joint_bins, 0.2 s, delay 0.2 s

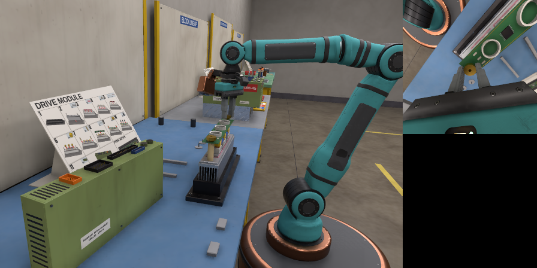R joints -8 -26 121 0 86 45, 385 48 193, 0 0 -100, 60 80 0, 27. Camera 298 1130 433, 16 -95 -28, -98 -18 4

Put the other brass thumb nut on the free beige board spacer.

127 128 128 127 128 206 0
